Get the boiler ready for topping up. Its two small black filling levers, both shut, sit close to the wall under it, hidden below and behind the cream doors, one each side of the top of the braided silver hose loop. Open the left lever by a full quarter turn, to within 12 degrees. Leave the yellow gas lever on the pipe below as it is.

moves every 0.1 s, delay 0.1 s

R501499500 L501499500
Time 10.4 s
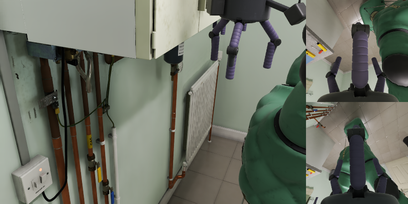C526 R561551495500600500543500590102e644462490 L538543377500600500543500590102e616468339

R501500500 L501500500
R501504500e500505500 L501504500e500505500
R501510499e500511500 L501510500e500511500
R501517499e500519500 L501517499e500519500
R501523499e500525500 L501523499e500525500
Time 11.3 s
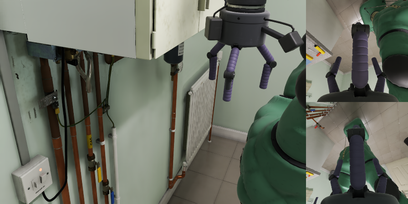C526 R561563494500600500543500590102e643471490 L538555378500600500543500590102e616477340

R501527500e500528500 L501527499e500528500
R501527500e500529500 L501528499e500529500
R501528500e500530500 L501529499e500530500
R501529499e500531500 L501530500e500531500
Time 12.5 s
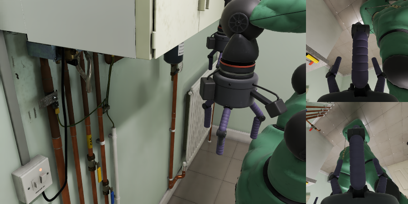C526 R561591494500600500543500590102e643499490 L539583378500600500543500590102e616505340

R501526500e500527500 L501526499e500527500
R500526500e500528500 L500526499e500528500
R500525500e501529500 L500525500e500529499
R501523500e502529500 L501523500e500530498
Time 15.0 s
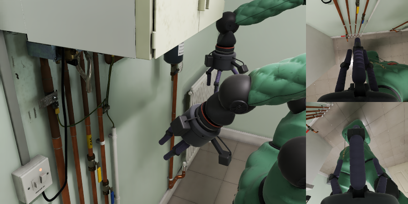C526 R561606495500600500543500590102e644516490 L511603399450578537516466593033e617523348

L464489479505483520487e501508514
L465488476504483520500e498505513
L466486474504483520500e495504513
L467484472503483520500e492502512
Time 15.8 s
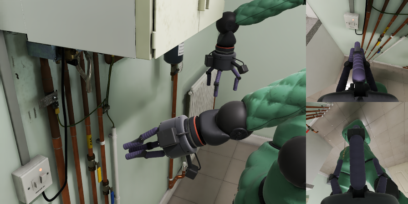C526 R561606495500600500543500590102e644516490 L487595385411543519499458591013e614525356

L473467497507498524500
L475465504507502524500
L477464509507505524500
L480464514506508524500
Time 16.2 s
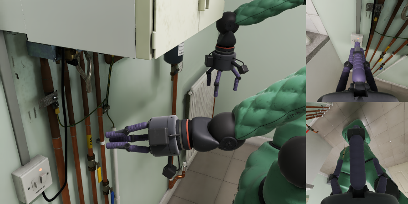C526 R561606494500600500543500590102e644516490 L477586383403517517507452588013e606524358

L482464517504511523500
L484465520503513522500
L487467522502515521500
L489470524501517520500
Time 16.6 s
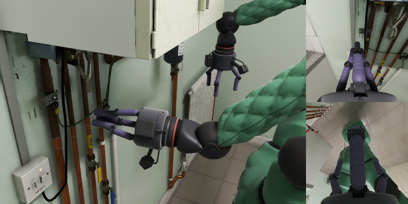C526 R561606494500600500543500590102e644516490 L471575388404492527527452583013e595524359

L492474526500518519500
L494478528499520517500
L496482527498520515500
L498487523497519511500
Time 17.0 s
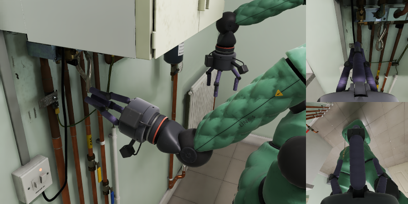C526 R561606494500600500543500590102e644516490 L467566396414473544552459575013e584525358

L500492518497515508500
L501495512498510504500
hold
hold
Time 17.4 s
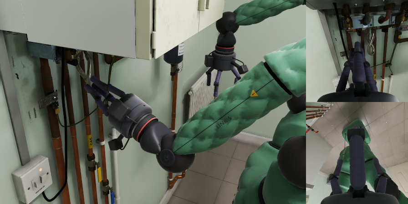C526 R561606494500600500543500590102e644516490 L466563402427466559568467566013e576526358

hold
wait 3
L502498499
L502497499
hold
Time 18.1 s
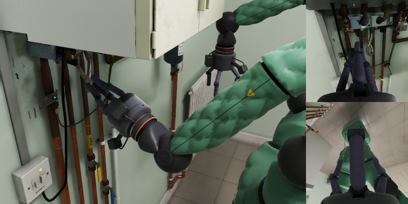C526 R561606494500600500543500590102e644516490 L466563403428466560569468565013e575526358

hold
hold
L490495505
L480491510
L472489514
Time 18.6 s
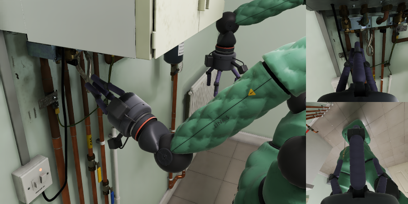C526 R561606494500600500543500590102e644516490 L466563403428466560569468565013e575526358

L471489515
L475491513
L480493512
L486496511
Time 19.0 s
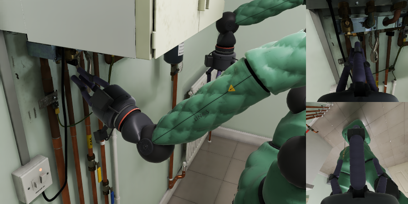C526 R561606494500600500543500590102e644516490 L458560407428466560569468564013e568526358

L491498510
L495498509
L499498509
L502498508
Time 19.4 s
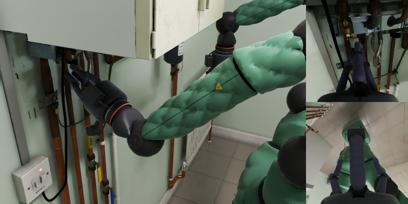C526 R561606494500600500543500590102e644516490 L453559411428466560569468565013e565527358

L504499507
L506499509
L507499511
L507499512
